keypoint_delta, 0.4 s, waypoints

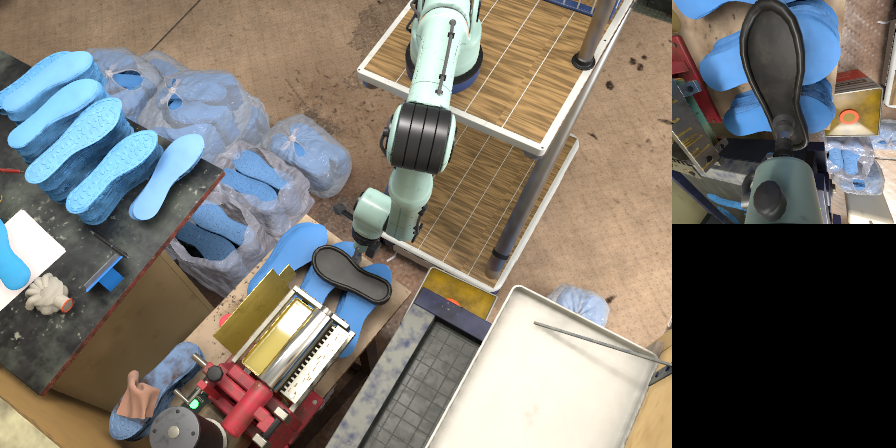R -77 1320 587, -26 95 -16, 52 28 80, 40. Camera 1475, -9 88 46, 100 10 0

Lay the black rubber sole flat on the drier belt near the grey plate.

R484520501494501506502501500
